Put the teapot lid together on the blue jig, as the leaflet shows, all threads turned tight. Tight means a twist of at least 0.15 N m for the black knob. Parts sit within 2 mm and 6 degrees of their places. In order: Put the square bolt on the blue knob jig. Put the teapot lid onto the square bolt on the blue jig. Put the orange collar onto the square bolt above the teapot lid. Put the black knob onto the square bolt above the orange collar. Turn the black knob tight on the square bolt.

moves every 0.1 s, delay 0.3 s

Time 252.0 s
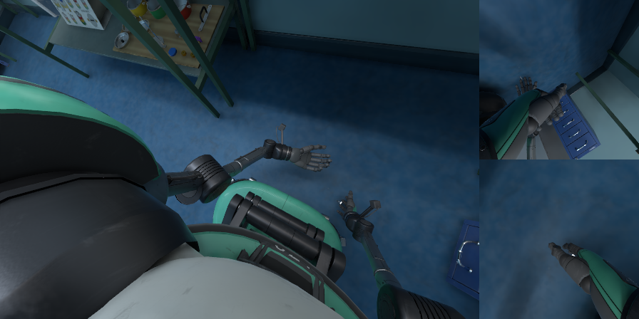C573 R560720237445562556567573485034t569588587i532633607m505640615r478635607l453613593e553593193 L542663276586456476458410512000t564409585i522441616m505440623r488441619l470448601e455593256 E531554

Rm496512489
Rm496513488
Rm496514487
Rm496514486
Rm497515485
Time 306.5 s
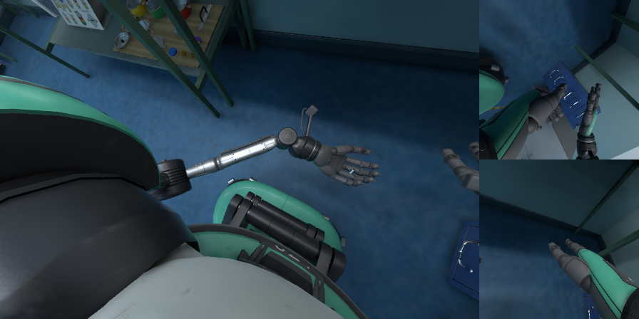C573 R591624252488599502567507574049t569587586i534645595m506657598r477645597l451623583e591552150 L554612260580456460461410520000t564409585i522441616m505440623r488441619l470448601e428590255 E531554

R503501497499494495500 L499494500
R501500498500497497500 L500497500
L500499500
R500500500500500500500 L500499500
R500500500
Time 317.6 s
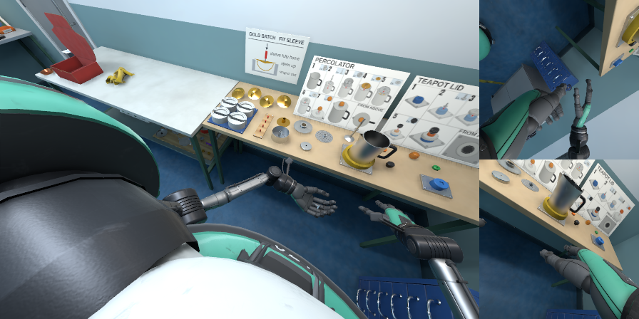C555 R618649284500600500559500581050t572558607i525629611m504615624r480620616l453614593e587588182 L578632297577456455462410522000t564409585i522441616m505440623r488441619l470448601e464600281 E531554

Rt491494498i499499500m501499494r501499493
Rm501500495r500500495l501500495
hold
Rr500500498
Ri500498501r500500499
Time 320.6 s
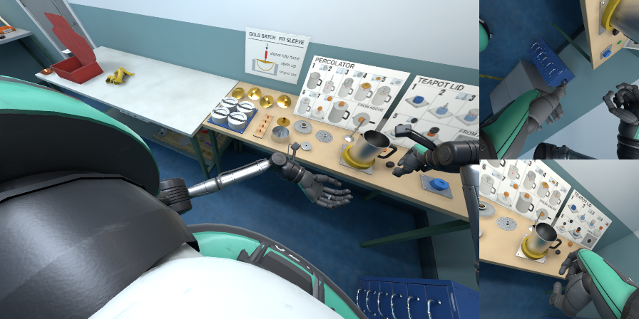C555 R623608316500600500571500570009t518530606i518564608m506544574r490540566l479539560e595586219 L578610298578456455462410522000t564409585i522441616m505440623r488441619l470448601e454598289 E531554

hold
B502499498
B504497497
B505497496
B505496496
B506496495
B507495494
B508495493
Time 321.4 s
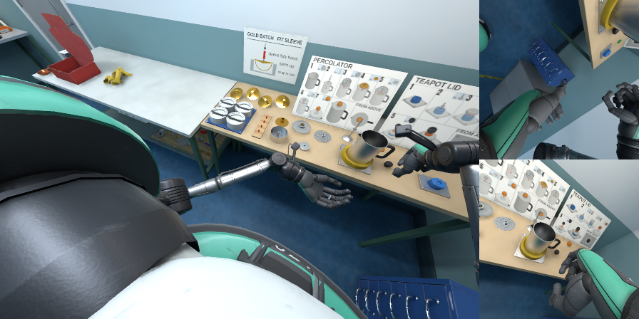C555 R623608316500600500571500570010t518529606i518565608m506544574r490540566l479539560e595586219 L578610298578456455462410522000t564409585i522441616m505440623r488441619l470448601e454598289 E531554

B508494493
B508494493
B509494493
B509495493
B508495494
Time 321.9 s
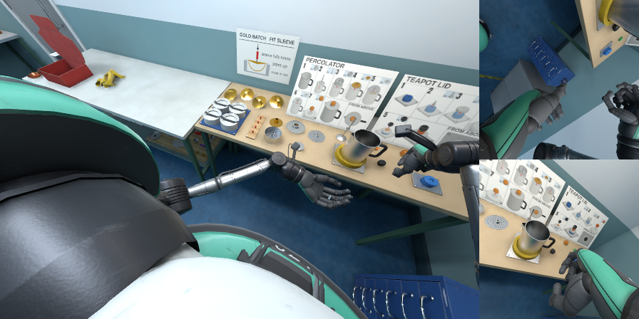C555 R623608316500600500571500570010t518529606i518565608m506544574r490540566l479539560e595586219 L578610298578456455462410522000t564409585i522441616m505440623r488441619l470448601e454598289 E531554

B507495494
B507495494
B506496495
B505496496
B504497497
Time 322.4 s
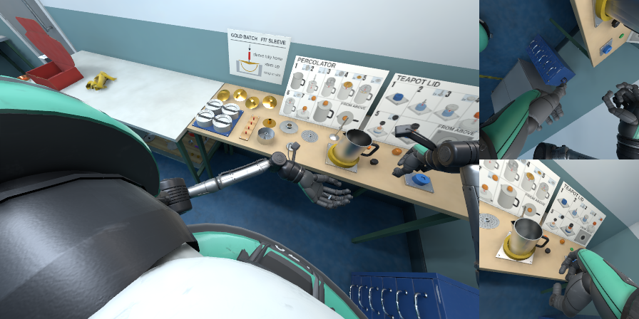C555 R623608316500600500571500570010t518529606i518565608m506544574r490540566l479539560e595586219 L578610298578456455462410523000t564409585i522441616m505440623r488441619l470448601e454598289 E531554

B503498498
hold
B500500499
B501499499
B503498498
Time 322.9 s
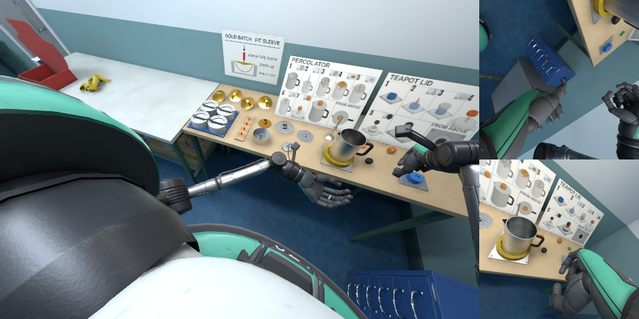C555 R623608316500600500571500570010t518529606i518565608m506544574r490540566l479539560e594586219 L578610298578456455462410522000t564409585i522441616m505440623r488441619l470448601e454598289 E531554

B504498497
B505497496
L500500500 B506496495
B506495494
B507495494
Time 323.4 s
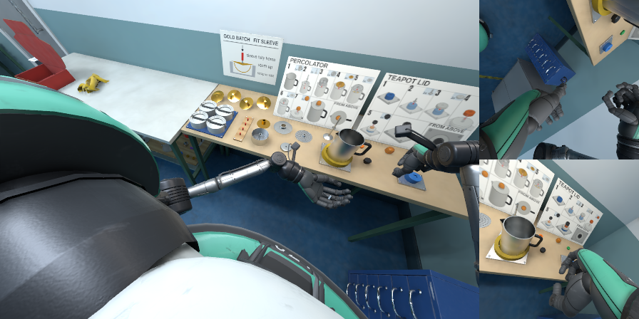C555 R623608317501600500571500570010t518529606i518565608m506544574r490540566l479539560e595586219 L578610298578456455462410522000t564409585i522441616m505440623r488441619l470448601e454598289 E531554

B508495494
B508494493
B508494493
B509494493
B509495493
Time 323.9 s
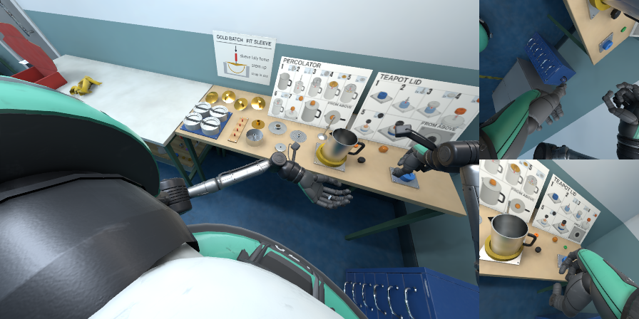C555 R623608317500600500571500570010t518529606i518565608m506544574r490540566l479539560e595586219 L578610298578456455462410522000t564409585i522441616m505440623r488441619l470448601e454598289 E531554

B508495493
B507495494
B506496495
B505497496
B504497497
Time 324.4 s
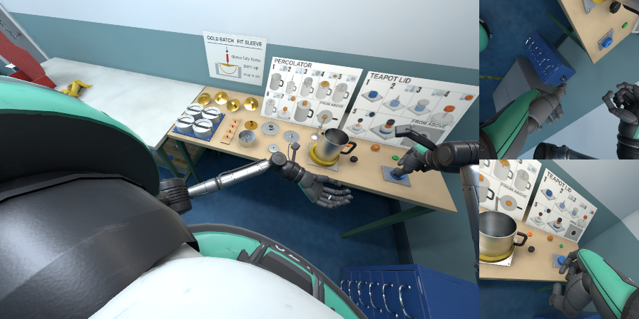C555 R623608316500600500571500570010t518529606i518565608m506544574r490540566l479539560e594586219 L578610297578456455462410523000t564409585i522441616m505440623r488441619l470448601e454598289 E531554

R499499500 B502498498
hold
B501499499
hold
B503498498
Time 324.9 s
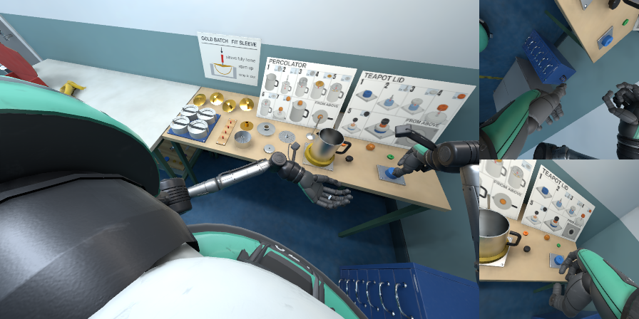C555 R623608316500600500571500570010t518529606i518565608m506544574r490540566l479539560e594586219 L578610297578456455462410523000t564409585i522441616m505440623r488441619l470448601e454598289 E531554

B504498497
B505497496
B506496495
B507495494
B507495494
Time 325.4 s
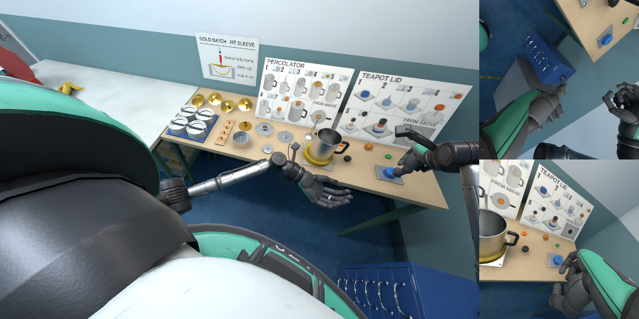C555 R623607317501600500571500570010t518529606i518565608m506544574r490540566l479539560e595586219 L578610298578456455462410522000t564409585i522441616m505440623r488441619l470448601e454598289 E531554

B508495493
B508494493
B508494493
B509494493
B509495493
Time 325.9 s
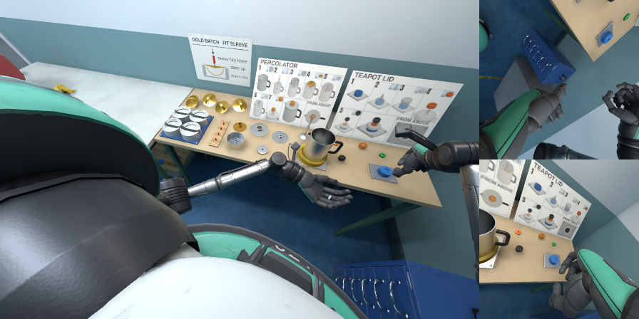C555 R623608316500600500571500570010t518529606i518565608m506544574r490540566l479539560e595586219 L578610298578456455462410522000t564409585i522441616m505440623r488441619l470448601e454598289 E531554

B507495494
B506495495
B506496495
B505497495
B504497497
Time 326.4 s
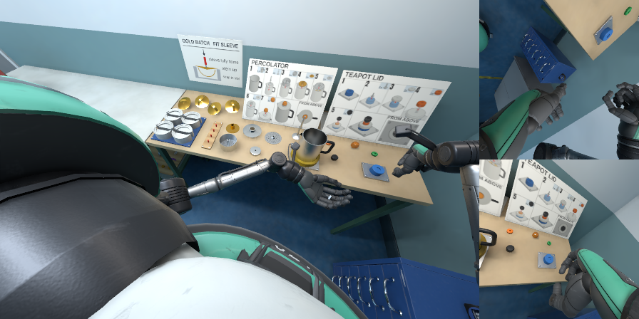C555 R623608316500600500571500570010t518529606i518565608m506544574r490540566l479539560e595586218 L578610297578456455462410523000t564409585i522441616m505440623r488441619l470448601e454598289 E531554

B503498498
hold
B501499499
hold
B502498498
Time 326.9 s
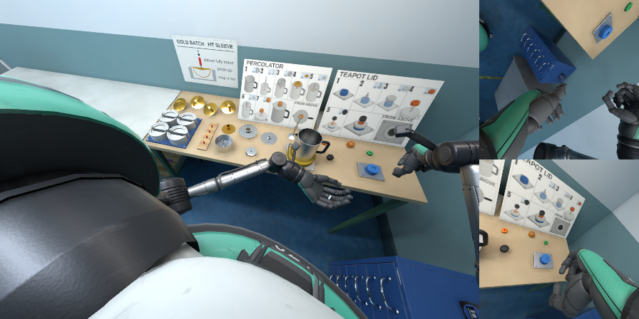C555 R623608316500600500571500570010t518529606i518565608m506544574r490540566l479539560e594586219 L578610297578456455462410523000t564409585i522441616m505440623r488441619l470448601e454598289 E531554

B504498497
B505497496
B506496495
B507495494
B508495494
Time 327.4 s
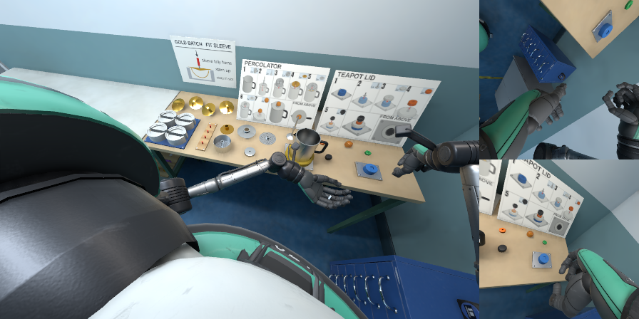C555 R623607317501600500571500570010t518529606i518565608m506544574r490540566l479539560e595586219 L578610298577456455462410522000t564409585i522441616m505440623r488441619l470448601e454598289 E531554

B508494494
B508494493
B508494493
B508495493
B508495493
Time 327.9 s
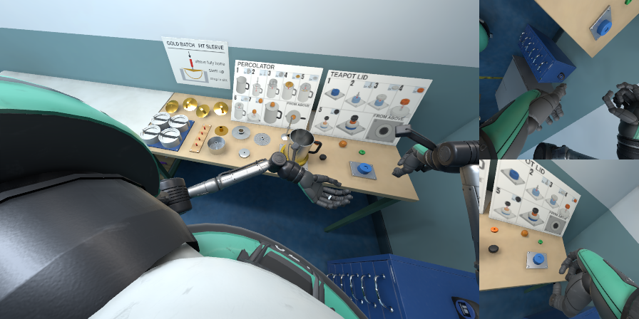C555 R623608316500600500571500570010t518529606i518565608m506544574r490540566l479539560e595586219 L578610298578456455462410522000t564409585i522441616m505440623r488441619l470448601e454598289 E531554

B508495493
B507495494
B506496495
B505496496
B504497497
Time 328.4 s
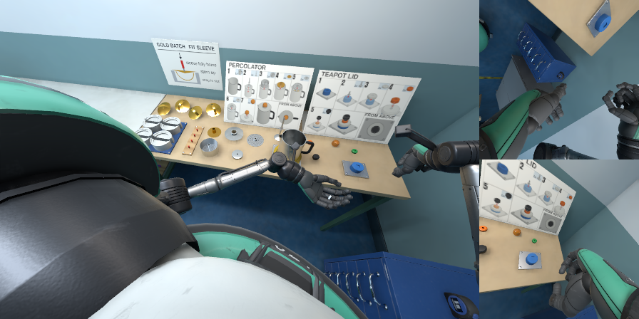C555 R623608316500600500571500570010t518529606i518565608m506544574r490540566l479539560e595586219 L578610297578456455462410522000t564409585i522441616m505440623r488441619l470448601e454598289 E531554

B503498498
hold
hold
B501499499
B503498498
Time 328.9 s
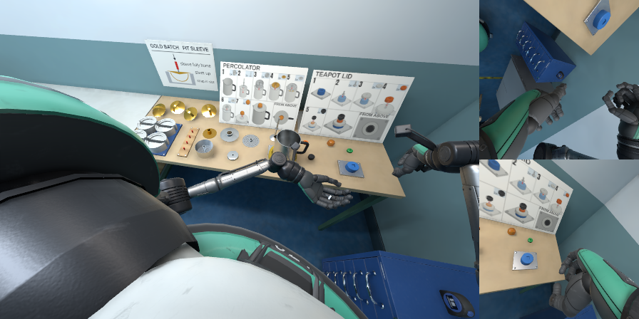C555 R623608316500600500571500570010t518529606i518565608m506544574r490540566l479539560e594586219 L578610298578456455462410522000t564409585i522441616m505440623r488441619l470448601e454598289 E531554

B504498497
B505497496
B506496495
B507495494
B507495493
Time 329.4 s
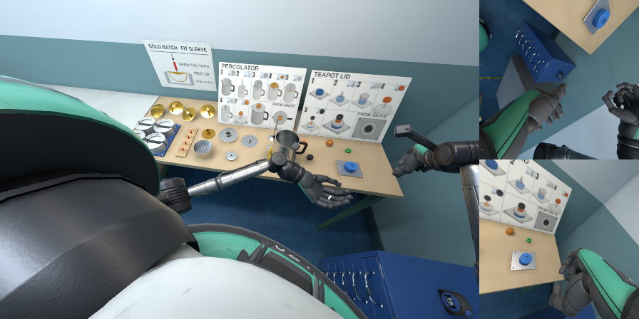C555 R623607317501600500571500570010t518529606i518565608m506544574r490540566l479539560e595586219 L578610298578456455462410522000t564409585i522441616m505440623r488441619l470448601e454598289 E531554

B508495493
B508494493
B508494493
B508494493
B509495494
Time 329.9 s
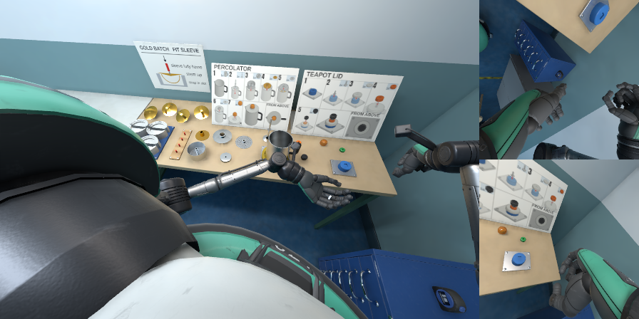C555 R623608317500600500571500570010t518529606i518565608m506544574r490540566l479539560e595586219 L578610298578456455462410522000t564409585i522441616m505440623r488441619l470448601e454598289 E531554

B508495494
B507495494
B506496495
B505497496
B504497497
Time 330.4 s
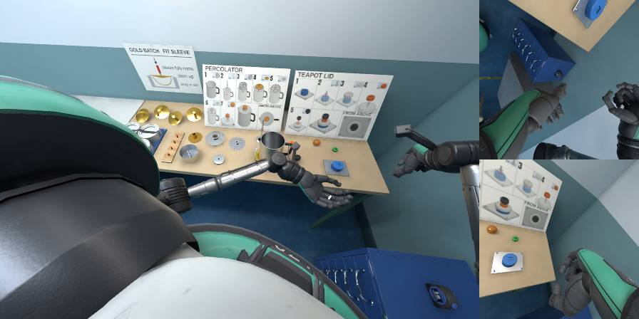C555 R623608316500600500571500570010t518529606i518565608m506544574r490540566l479539560e594586219 L578610297578456455462410522000t564409585i522441616m505440623r488441619l470448601e454598289 E531554

B503498498
hold
B500499499
B501499499
B503498498
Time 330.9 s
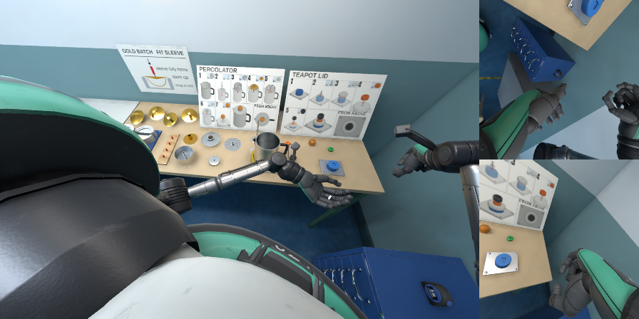C555 R623608316500600500571500570010t518529606i518565608m506544574r490540566l479539560e594586219 L578610297578456455462410522000t564409585i522441616m505440623r488441619l470448601e454598289 E531554

B504498497
B505497496
B506496495
B507495494
B507495493
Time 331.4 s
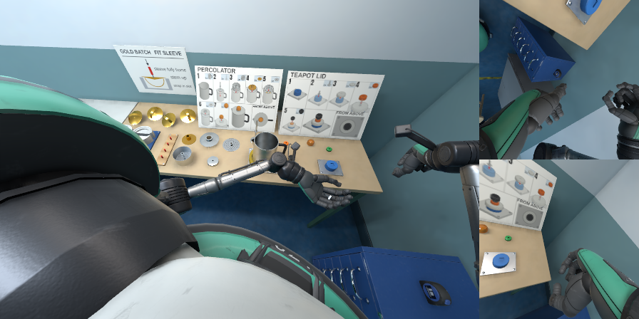C555 R623607317501600500571500570010t518529606i518565608m506544574r490540566l479539560e595586219 L578610298578456455462410522000t564409585i522441616m505440623r488441619l470448601e454598289 E531554

B508494493
B508494493
B508494493
B508495493
B508495494
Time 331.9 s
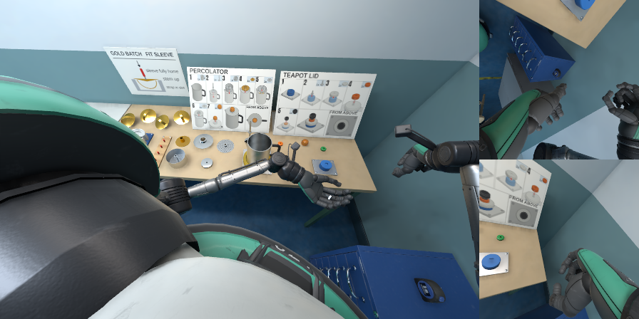C555 R623608316500600500571500570010t518529606i518565608m506544574r490540566l479539560e595586219 L578610298578456455462410522000t564409585i522441616m505440623r488441619l470448601e454598289 E531554

B508495494
B507495494
B506496495
B505497496
B504497497
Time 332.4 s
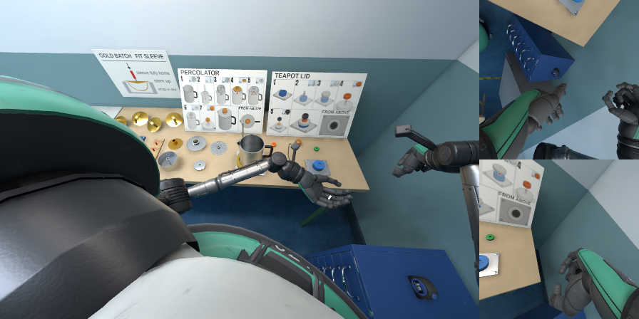C555 R623608316500600500571500570010t518529606i518565608m506544574r490540566l479539560e595586219 L578610297578456455462410522000t564409585i522441616m505440623r488441619l470448601e454598289 E531554

hold
hold
B501500499
B502499498
B503498498
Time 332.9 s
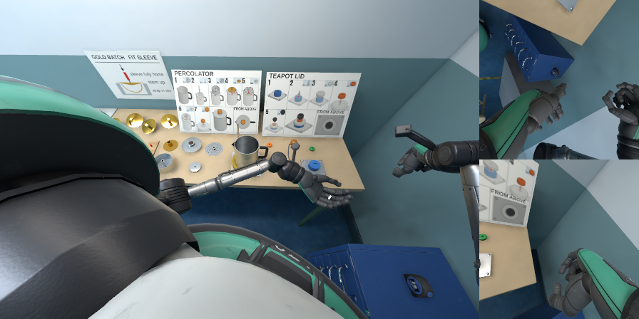C555 R623608316500600500571500570010t518529606i518565608m506544574r490540566l479539560e594586219 L578610297578456455462410523000t564409585i522441616m505440623r488441619l470448601e454598289 E531554

B504497497
B505496496
B506496495
B507495494
B508495493
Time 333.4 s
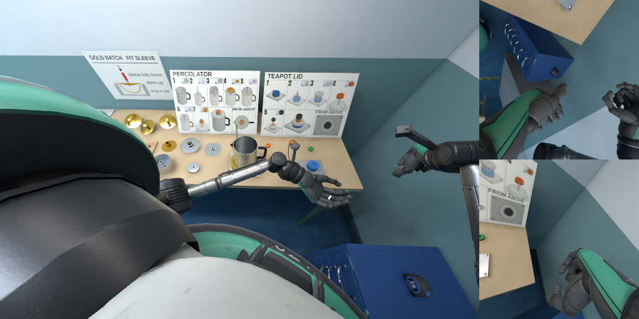C555 R623608316500600500571500570010t518529606i518565608m506544574r490540566l479539560e595586219 L578610297578456455462410522000t564409585i522441616m505440623r488441619l470448601e454598289 E531554

B508495493
B508494493
B508494493
B509494493
B508495494
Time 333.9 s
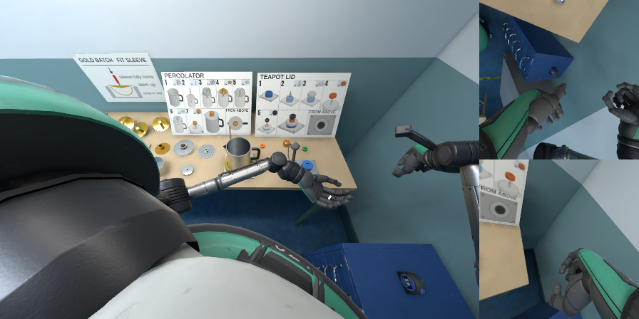C555 R623608316500600500571500570010t518529606i518565608m506544574r490540566l479539560e595586219 L578610297578456455462410522000t564409585i522441616m505440623r488441619l470448601e454598289 E531554

B507495494
B507495494
B506496495
B505497496
B504498497
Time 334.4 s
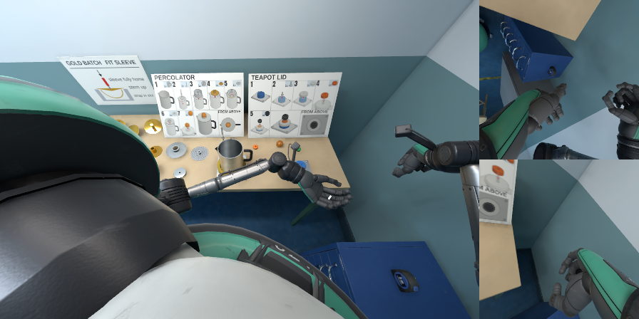C555 R623608316500600500571500570010t518529606i518565608m506544574r490540566l479539560e594586219 L578610297578456455462410523000t564409585i522441616m505440623r488441619l470448601e454598289 E531554

B502498498
hold
B501499499
B504498497
B506496496
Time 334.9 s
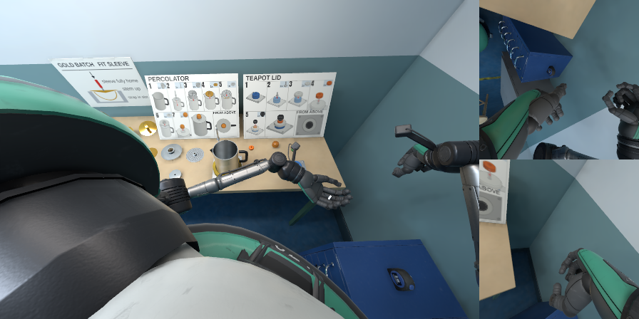C555 R623608316500600500571500570010t518529606i518565608m506544574r490540566l479539560e594586219 L578610297578456455462410523000t564409585i522441616m505440623r488441619l470448601e454598289 E531554

B506496495
B506496495
B504497496
hold
hold
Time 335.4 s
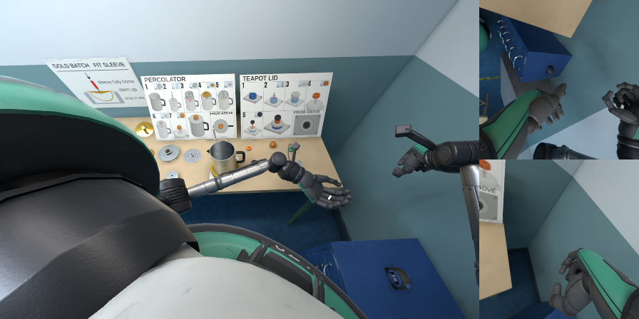C555 R623608316500600500571500570010t518529606i518565608m506544574r490540566l479539560e594586219 L578610297578456455462410523000t564409585i522441616m505440623r488441619l470448601e454598289 E531554

hold
hold
hold
hold
hold
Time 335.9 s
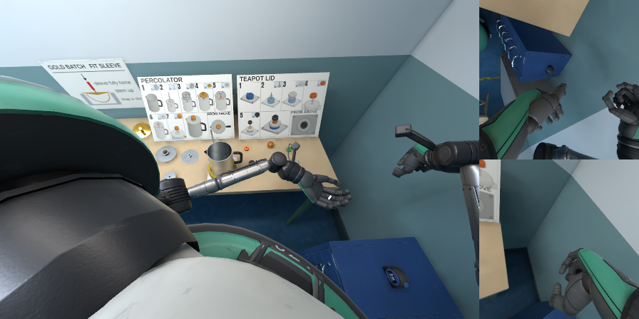C555 R623607317501600500571500570010t518529606i518565608m506544574r490540566l479539560e595586219 L578610298577456455462410522000t564409585i522441616m505440623r488441619l470448601e454598289 E531554

hold
hold
hold
hold
hold
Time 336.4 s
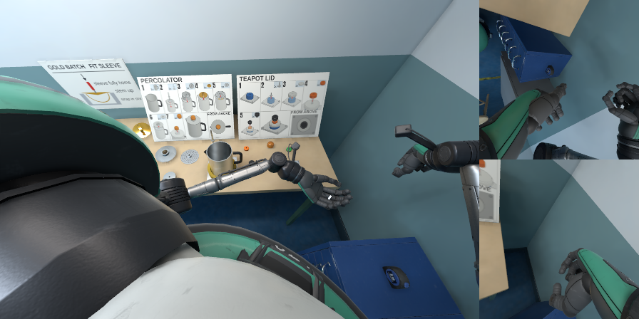C555 R623608316500600500571500570010t518529606i518565608m506544574r490540566l479539560e595586219 L578610298578456455462410522000t564409585i522441616m505440623r488441619l470448601e454598289 E531554

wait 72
L500500503500499500500
L501500507500498501500
L502501511500496502500
L503502515500494502500
L503503520501492502500
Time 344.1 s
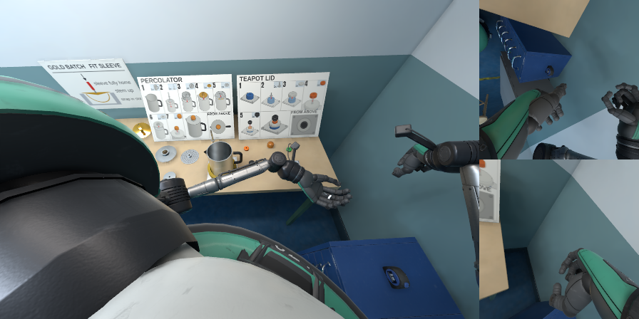C555 R623608316500600500571500570010t518529606i518565608m506544574r490540566l479539560e595586219 L578610298578456456462410522000t564409585i522441616m505440623r488441619l470448601e454598289 E531554

L504503524501492503500
L505503529500491504500
L506503532500491503500
L505504532500491503500
L505503532500491504500
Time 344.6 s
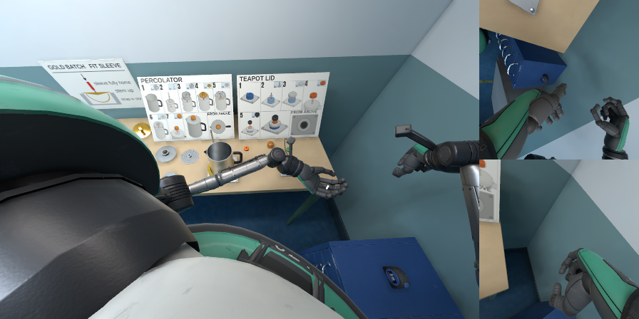C555 R623608316500600500571500570010t518529606i518565608m506544574r490540566l479539560e595586219 L580612309585460465464408516000t564409585i522441616m505440623r488441619l470448601e455598291 E531554

L506503532500491504500
L506504533501491503500
L505504532501491503500
L505504532500490504500
L505505532500490504500
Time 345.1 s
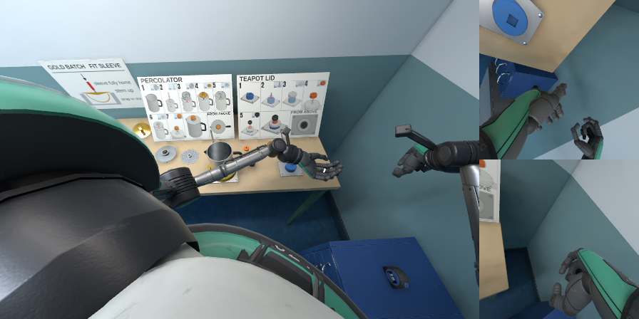C555 R623608316500600500571500570010t518529606i518565608m506544574r490540566l479539560e595586219 L583614328592466480467406510000t564409585i522441616m505440623r488441619l470448601e459596295 E531554

L505507531500491503500
L505510530500491503500
L504514529501491504500
L504519527501491504500
L504521524500491503500
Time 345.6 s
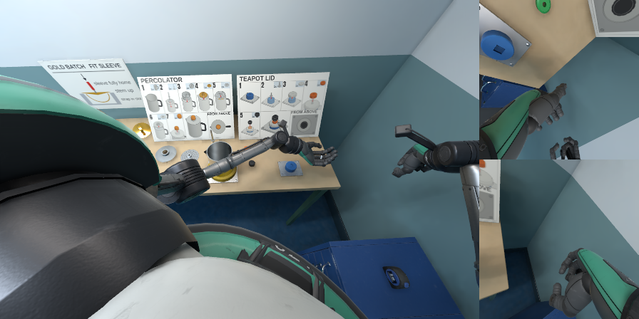C555 R623608316500600500571500570010t518529606i518565608m506544574r490540566l479539560e595586219 L586618346596471496471404504000t564409585i522441616m505440623r488441619l470448601e465593299 E531554

L503521520500491503500
L502521516500491504500
L502519513500491504500
L502516511500492503500
L501512509500494502500
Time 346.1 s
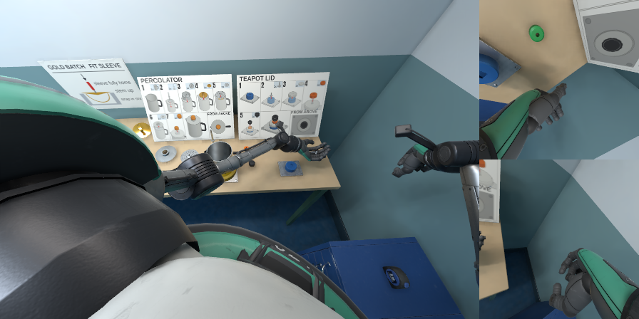C555 R623608316500600500571500570010t518529606i518565608m506544574r490540566l479539560e594586219 L588628360597477511477403499000t564409585i522441616m505440623r488441619l470448601e474589301 E531554

L501510507500495502500
L501507505500496502500
L501504503
L500503500502501501500
L501502497505503502500
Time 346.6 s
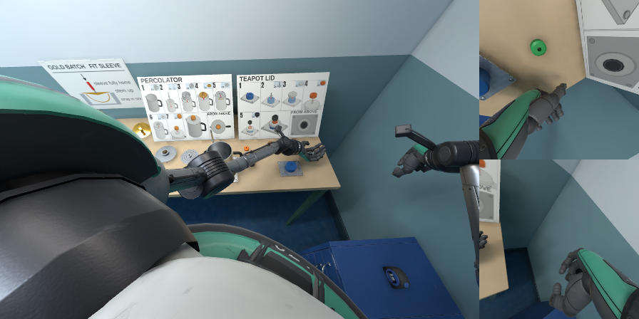C555 R623608316500600500571500570010t518529606i518565608m506544574r490540566l479539560e595586219 L589636365596481522482402496000t564409585i522441616m505440623r488441619l470448601e481586301 E531554

L502500496508505502500
L502499495510507502500
L502499494511508503500
L502499494512509504500
L502499493513509503500
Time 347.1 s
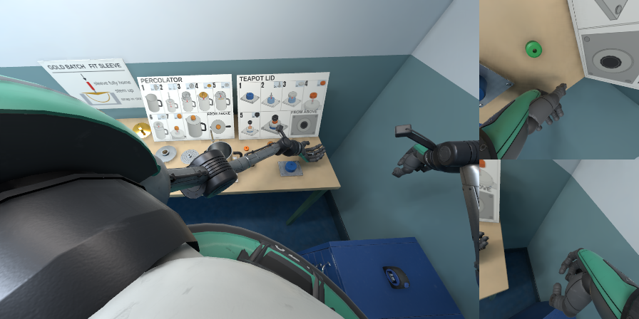C555 R623608316500600500571500570010t518529606i518565608m506544574r490540566l479539560e595586219 L590637364597482516484402488000t564409585i522441616m505440623r488441619l470448601e483585301 E531554

L502499493513509503500
L502499493513509503500
L501499494512509503500
L501500493512509503500
L501501494512509503500
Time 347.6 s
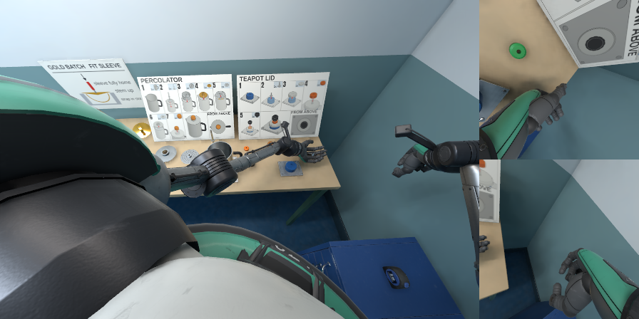C555 R623608316500600500571500570010t518529606i518565608m506544574r490540566l479539560e595586219 L591637360599487494486407466000t564409585i522441616m505440623r488441619l470448601e483585301 E531554

L501501494511508503500
L500501494510507503500
L499502494510507503500
L500501494510508502500
L500501495511508502500
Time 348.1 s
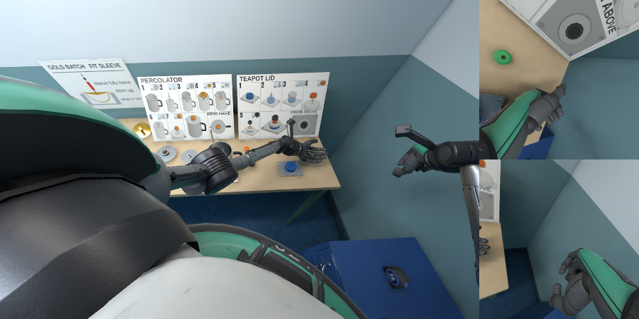C555 R623608316500600500571500570010t518529606i518565608m506544574r490540566l479539560e594586219 L591638355597496476484415449000t564409585i522441616m505440623r488441619l470448601e483584302 E531554

L500502495511507503500
L499503494510507503500
L499502494510508503500
L499502495510508503500
L499502496510507502500
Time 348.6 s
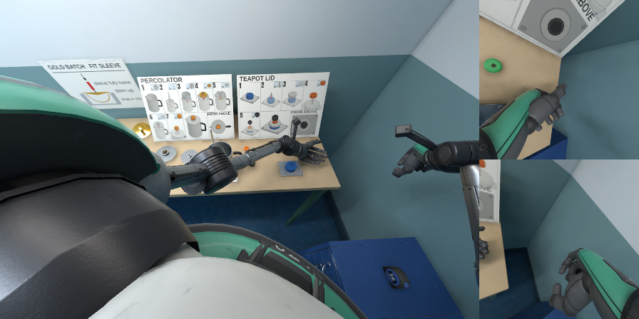C555 R623608316500600500571500570010t518529606i518565608m506544574r490540566l479539560e594586219 L591639352593506464480425437000t564409585i522441616m505440623r488441619l470448601e483584302 E531554

L498503496511507502500
L498503495511507503500
L499502495511508503500
L498502496511508503500
L498502495512509503500
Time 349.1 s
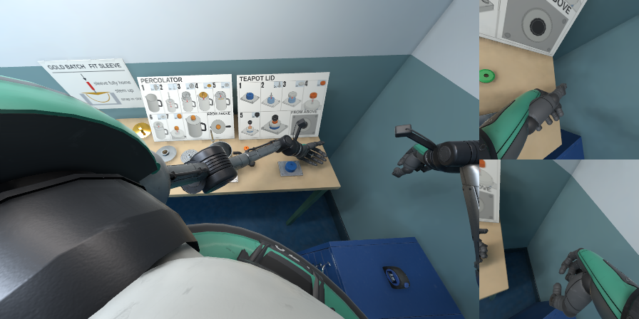C555 R623608316500600500571500570010t518529606i518565608m506544574r490540566l479539560e594586219 L590641349586519453474437427000t564409585i522441616m505440623r488441619l470448601e483584303 E531554

L498502495512509503500
L498502496512509503500
L497502497512509503500e496498505
L497502497512508503500
L497502497511507503500
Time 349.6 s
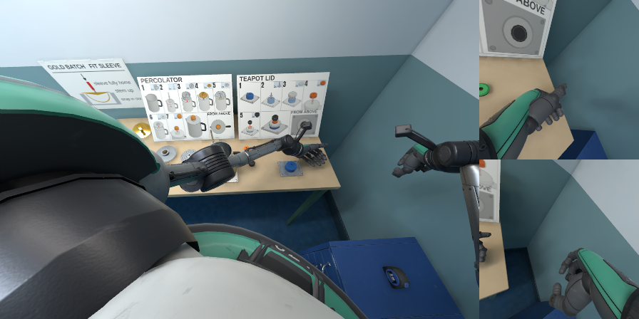C555 R623608316500600500571500570010t518529606i518565608m506544574r490540566l479539560e595586219 L589643346576534446464453420000t564409585i522441616m505440623r488441619l470448601e482584304 E531554

L498502498508506502500
L498501499505504501500
hold
hold
L500500500
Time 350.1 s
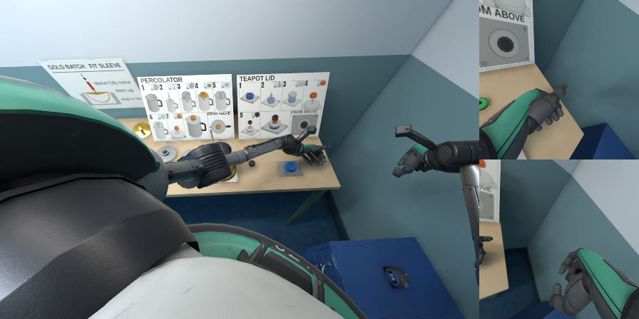C555 R623608316500600500571500570010t518529606i518565608m506544574r490540566l479539560e595586219 L587645345567548444455466417000t564409585i522441616m505440623r488441619l470448601e480583305 E531554

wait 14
L500500500501501500500t501499499
L499498499503502500500t501500499i501495503m500494503r499495502l499496502
L499496498505503499500t503501500i501496502m500496502r499498501l499497501
L498497497506504499500t504503501i502486504m500483505r498486504l496488504
L498496497506504498500t504503501i501494502m500493502r499495501l498495502
